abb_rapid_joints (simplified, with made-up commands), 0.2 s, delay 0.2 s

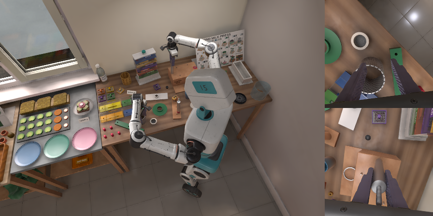R joints -45 130 40 66 -61 91 -42, 509 -468 228, 0 0 -100, 72 -69 0, 26. L joints 106 16 -104 80 107 -84 66, 504 58 128, 0 0 -100, -10 100 0, 57. Torso joints 389. Base. Camera -25 606 1391, 29 -46 -84, -89 -46 -5
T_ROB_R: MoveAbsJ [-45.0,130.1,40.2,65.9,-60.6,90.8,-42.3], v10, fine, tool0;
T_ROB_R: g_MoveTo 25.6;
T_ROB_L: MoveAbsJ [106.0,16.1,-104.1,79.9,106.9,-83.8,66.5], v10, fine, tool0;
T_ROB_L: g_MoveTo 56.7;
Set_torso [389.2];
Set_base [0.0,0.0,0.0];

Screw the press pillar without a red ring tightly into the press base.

T_ROB_R: MoveAbsJ [-42.3,131.9,34.4,66.5,-56.9,88.3,5.2], v150, fine, tool0;
T_ROB_R: g_MoveTo 17.8;
T_ROB_L: MoveAbsJ [106.0,16.2,-104.1,80.0,106.9,-83.8,66.5], v10, fine, tool0;
